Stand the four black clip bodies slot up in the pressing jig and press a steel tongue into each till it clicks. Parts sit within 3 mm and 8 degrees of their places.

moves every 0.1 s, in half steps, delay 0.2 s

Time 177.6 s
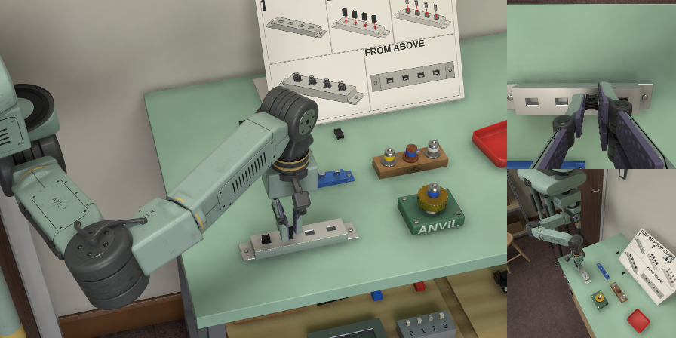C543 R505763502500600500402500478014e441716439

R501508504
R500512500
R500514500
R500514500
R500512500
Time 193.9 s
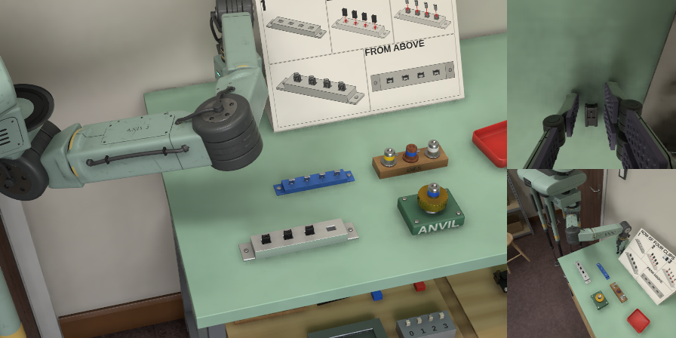C543 R483775592500600500591500541028e481711501

R500500500500500500484
hold
hold
hold
hold
hold
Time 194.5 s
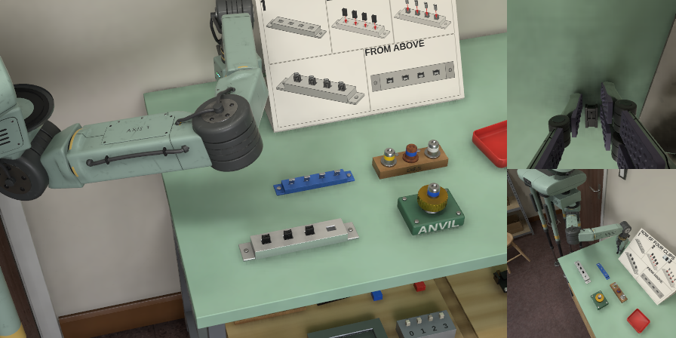C543 R483775592500600500591500541014e481711501

hold
R500500500500500500497
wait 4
R500484500
R502466499
R503438495501506502500
R506418486502516501500
R518412462507540502500
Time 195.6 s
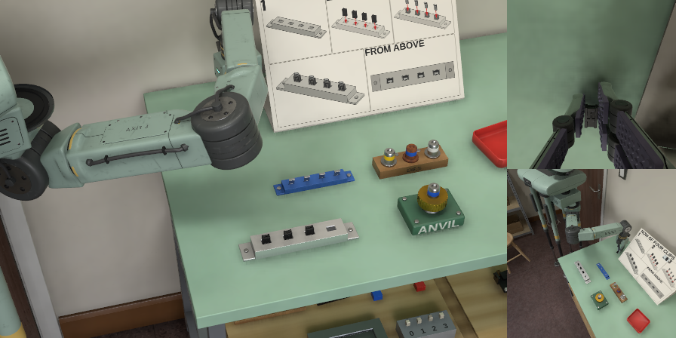C543 R483770592500600500591500540014e480708501

R530420437511566503500
R538450423515582502500e464484402
R541480418516588500500e469518397
R544496413518592497500e463524396
R543500415517592495500e449500406
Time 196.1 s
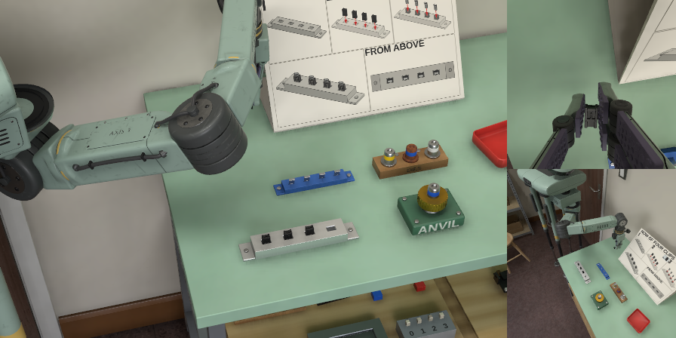C543 R490751577502599510599499488014e472702480

R542500413514592492500e439482417
R544500413511590489500e443484431
R545502410509592487500e455504442
R544500413506592486500e463502456
R544500413504592484500e472504466
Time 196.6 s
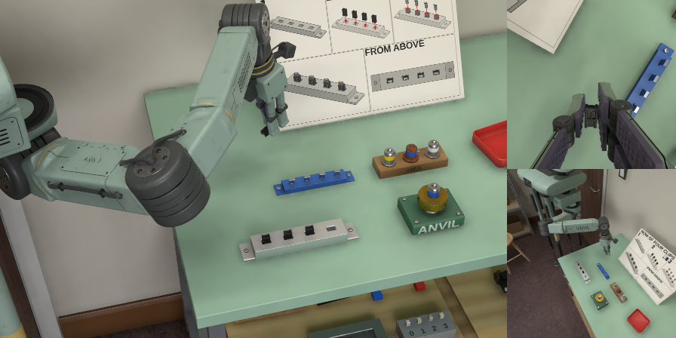C543 R501751553522597515555500417014e458702458

R542500413501592483500e480496481
R543500409499594482500e488490495
R543500409495592483500e501496502
R543500409491592484500e511490516
R541500410490594486500e516478529
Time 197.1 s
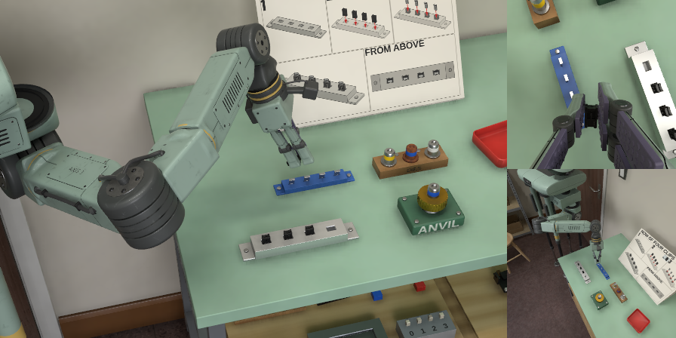C543 R513751529539591490473501404014e453702453

R538498414486590487500e520474536
R537504417485586490500
R532528429481574491500e531486545
R527550440479562491500e536498546
R515564465479538493500
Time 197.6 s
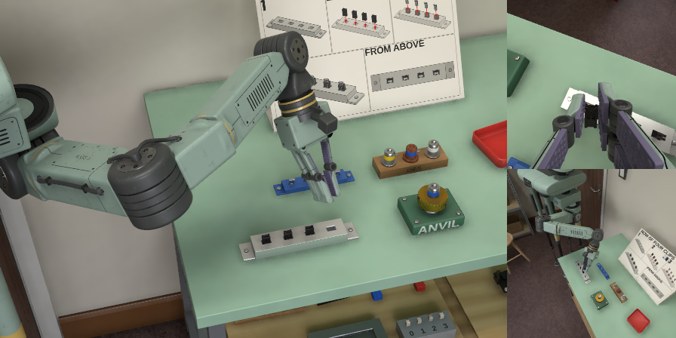C543 R523752506524584452411500455014e458697462

R505564488484514496500
R501550498489504497500
R500534500493500498500
R499516502
hold
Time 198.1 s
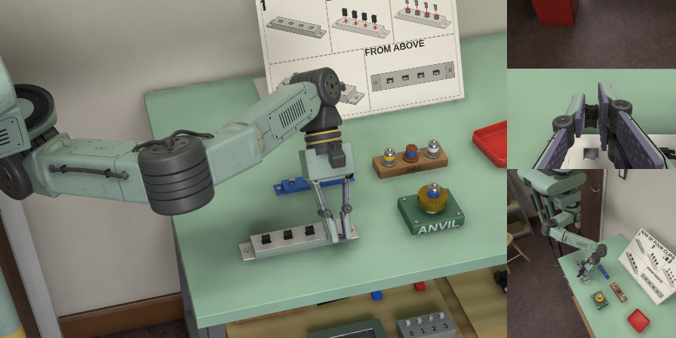C543 R526767499514575435402500478014e465702467

R500500500
hold
hold
R500506506
R499510511
R497504511502500499500
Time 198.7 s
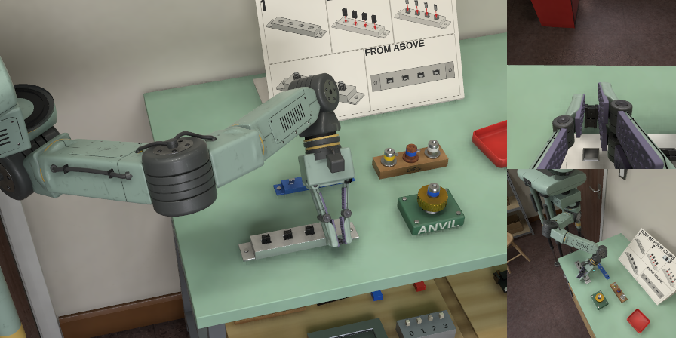C543 R526769499515575435403500478014e465703468

R498496509506500500500
R498492507523500506500
R498490507538500510500
R499490504547500512500
R499492504549500511500
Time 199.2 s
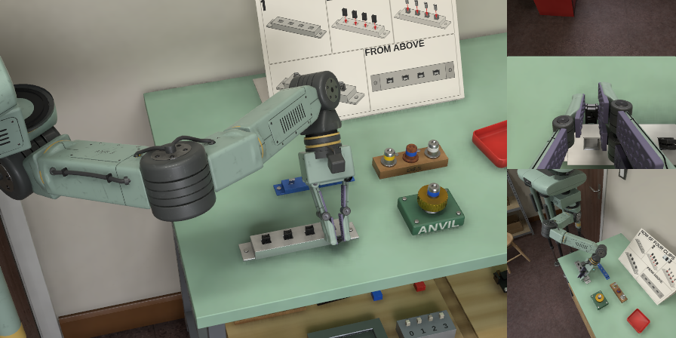C543 R525768501512584447402500478014e463704463

R499494504551500513500
R499496502549500511508
R500498500546500510506
R502498499540500510500
R499494498524500506500
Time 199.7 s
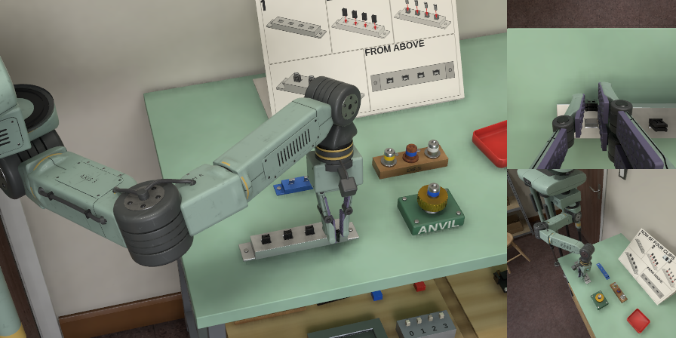C543 R525766502503599489402500478014e455713451

R500488500
R499486502
R499488504
R499494511
R495496520
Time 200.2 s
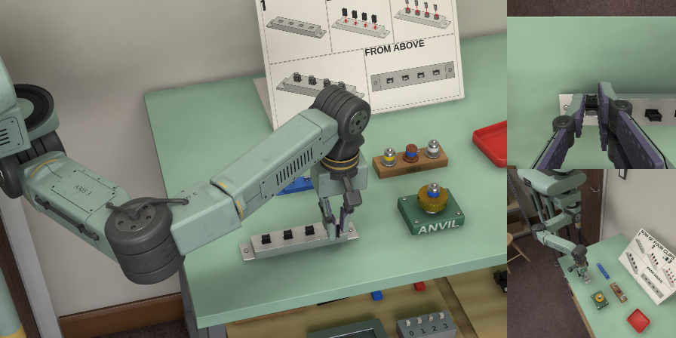C543 R525764502500600500402500478014e453715449

R494498524
R494500523
R496504516
R498508509
R501510502
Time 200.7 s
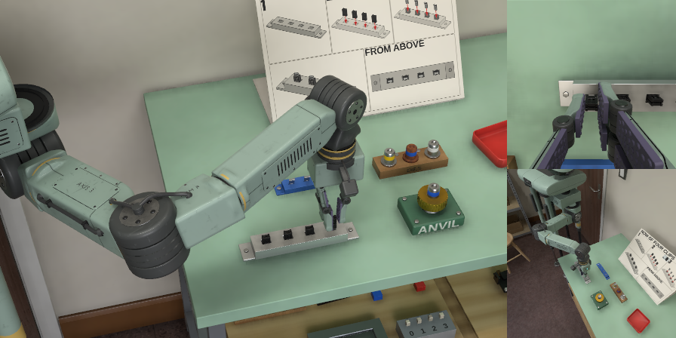C543 R524764508500600500402500478014e455714450

R500512500
R499514498
R500516500
R500520500501500502500
R500510500e501516498
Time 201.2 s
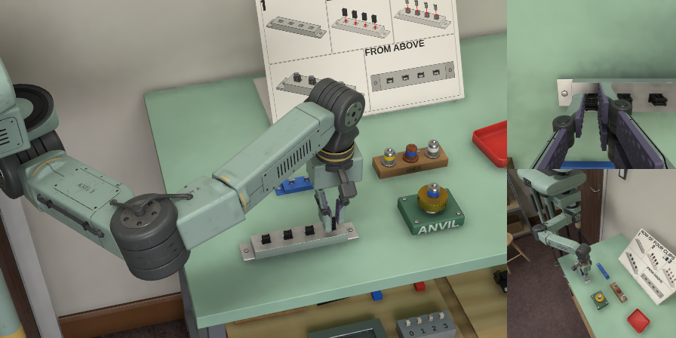C543 R524767508500600500402500478014e455715450

R500504500e502510499
hold
hold
R500502500500500500510
R500502500500500500507
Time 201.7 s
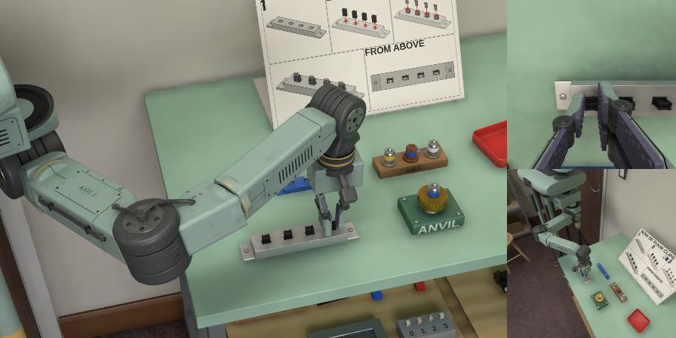C543 R524768508500600500402500478014e455717450

hold
hold
R500492500
R500478500
R494462510500500500497
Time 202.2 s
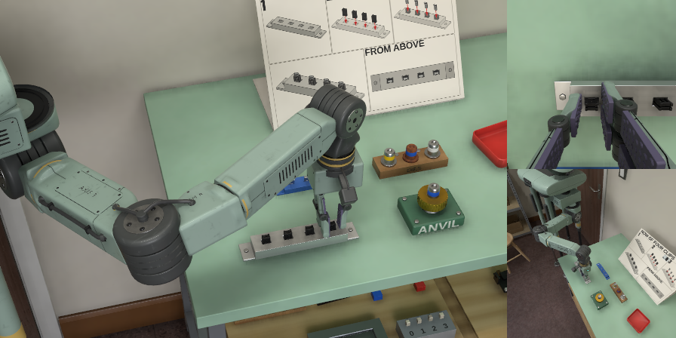C543 R524768508500600500402500478021e455717450

R487454527
R474462549502500499500
R460482572504500501500
R454496586505500503500
R453500590505500503500
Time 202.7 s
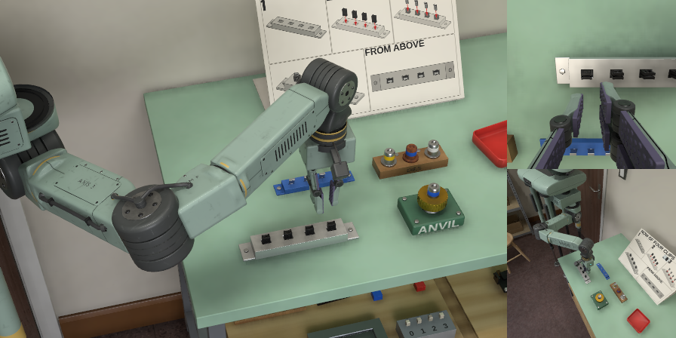C543 R519759518500600502402500478018e456712453

R456504581504500501500
R463512567504500501500e519510517
R475520544504500501500
R489524522
R496520507
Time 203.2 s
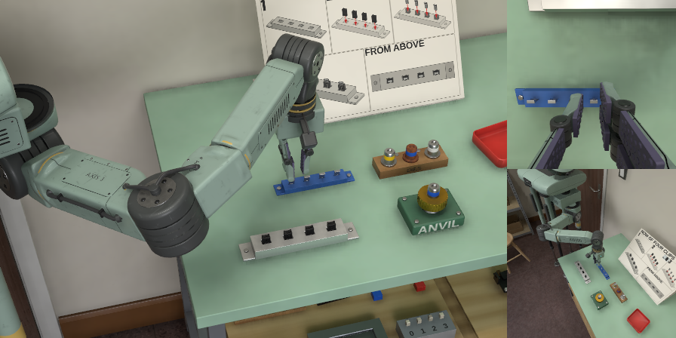C543 R508761537499600505402500478018e462712458

R499510502
hold
hold
hold
R500510500
R499520502
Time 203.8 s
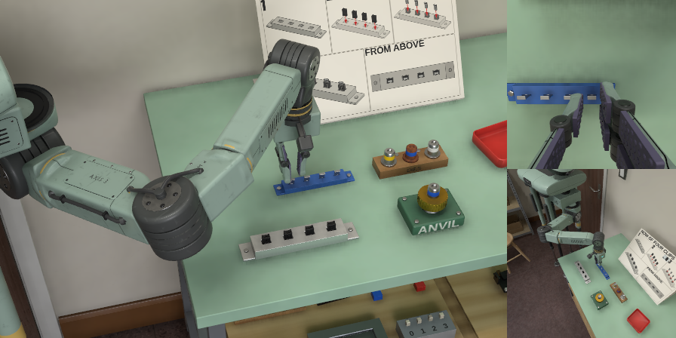C543 R508764538499600506402500478018e462714458

R499526502
R501524502
R500520500
R500514500
R500508500
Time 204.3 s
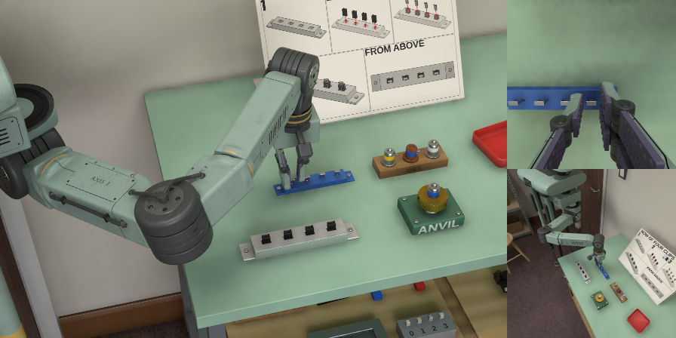C543 R508769539499600506402500478018e462716458

hold
hold
R500500500500500500489
hold
hold
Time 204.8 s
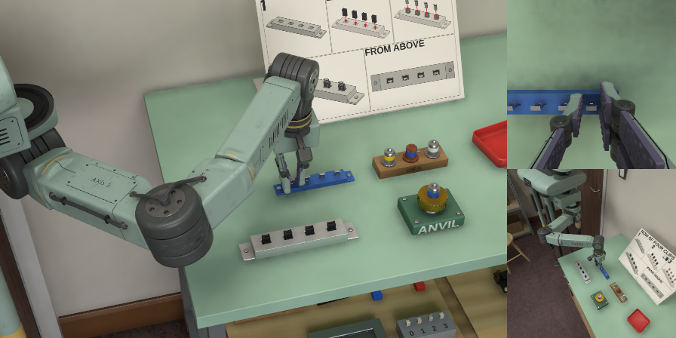C543 R508770539499600506402500478017e462717458

hold
hold
hold
hold
hold
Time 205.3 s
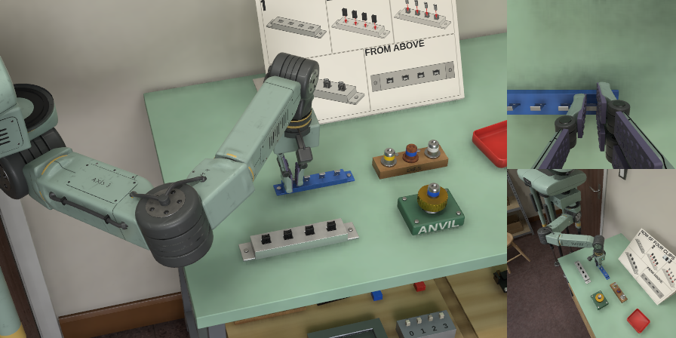C543 R508770539499600506402500478010e462717458

R499486498
R501468496
R499450488
R493442477
R485456454498500501500
R478478429496500501500
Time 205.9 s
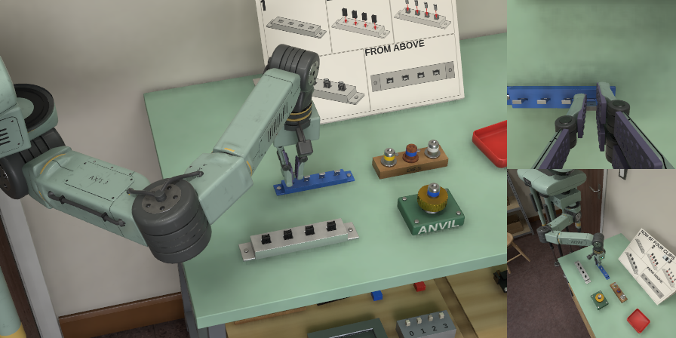C543 R507763537499600506402500478010e460712456

R471494411496500501500
R464498394496500499500e425510434
R466500400496500499500e427514441
R470502409494500502500e432510451
R476506428494500502500e447508465
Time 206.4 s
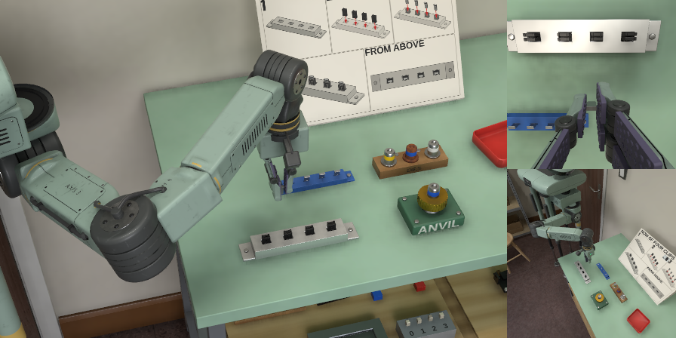C543 R500758515500600503402501478010e443713441

R483512447
R489518470
R497520488
R499514498
hold
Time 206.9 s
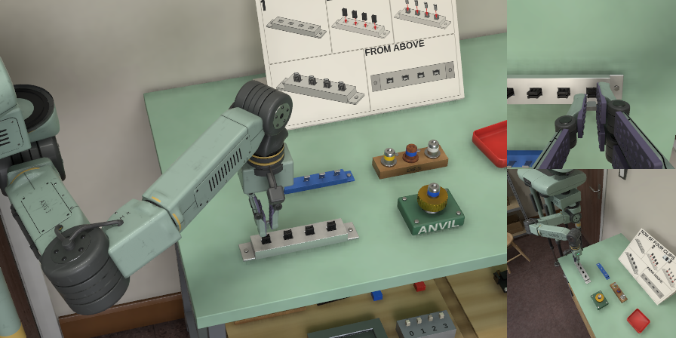C543 R495761500500600501402500478010e433716435

hold
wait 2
R501502502
R501504502499498498500
hold
R500504500500500500500
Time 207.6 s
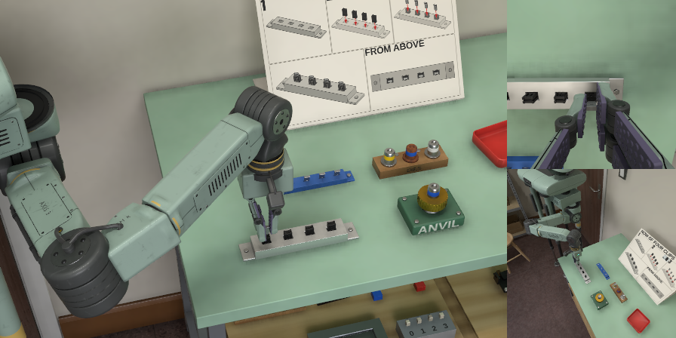C543 R495762500500600500403500478010e433716435

R502506499
R502508499
R500508500
R498508501
R500510500
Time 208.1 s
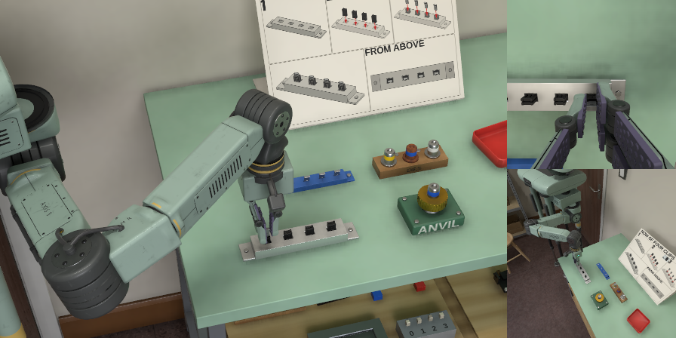C543 R495764500500600500403500477010e434717435

R500512500
R500512500
R500510500
R500508500
R500508500
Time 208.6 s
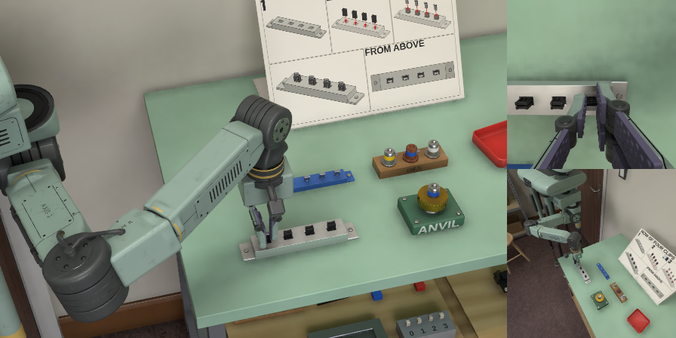C543 R495767500500600500403500478010e434718435

R500500500
hold
hold
hold
hold
hold
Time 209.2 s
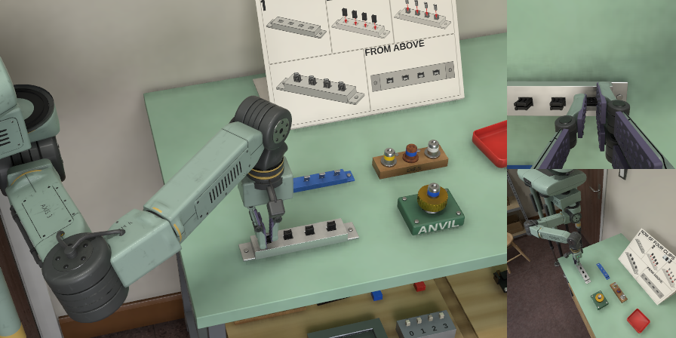C543 R495767500500600500403500478010e433718435

R500500500500500500510
R499500498500500500508
hold
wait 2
R500492500
R501478502
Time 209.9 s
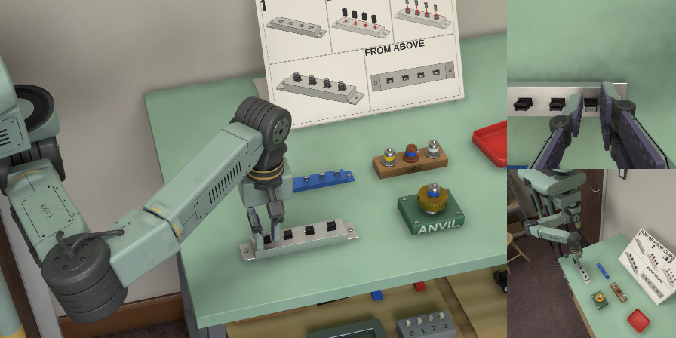C543 R495767500500600500403500478018e433718435

R505466511
R511460526
R523470545502500501500
R533486566504500501500
R540498584504500501500
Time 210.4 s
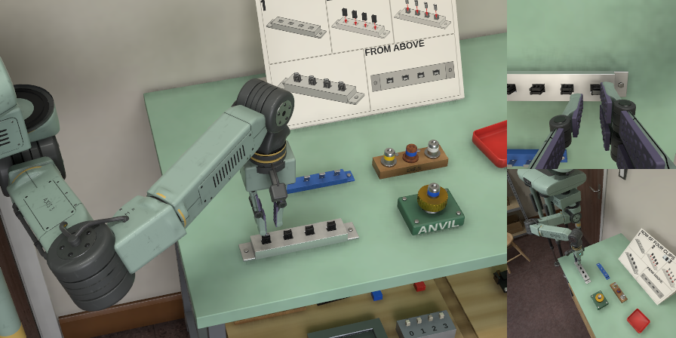C543 R497759506500600501403500478018e438713439

R545502595504500501500
R545506595504500501500
R544512589504500499500e567508562
R538518577504500499500
R530522562
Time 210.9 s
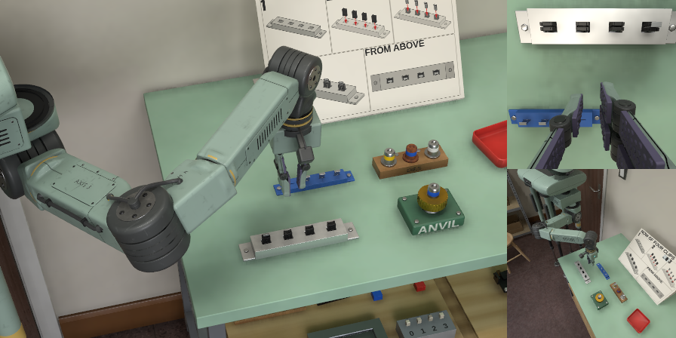C543 R509760530498600504403499478018e458712454

R520518542
R514514527
R508508512
hold
hold
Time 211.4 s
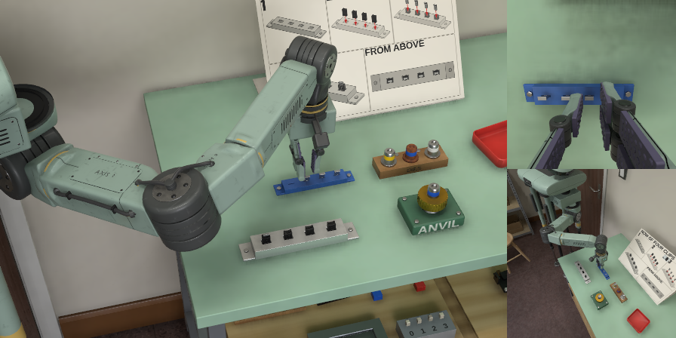C543 R515764540498600505403500478018e465714463

R500510500
R500520500502502499500
R500524500
R500522500
R501518502
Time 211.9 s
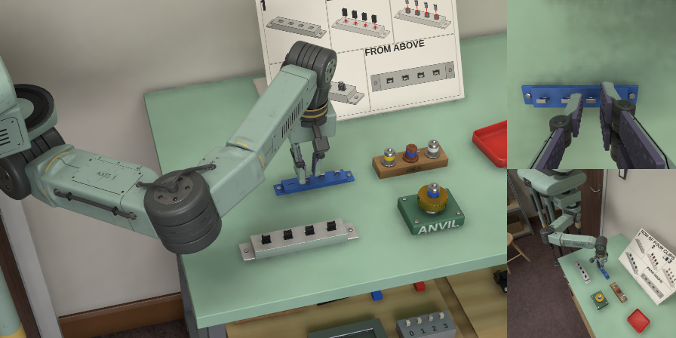C543 R515767540499600506402500479018e465715462

R500514500
hold
hold
R500500500500500500488
hold
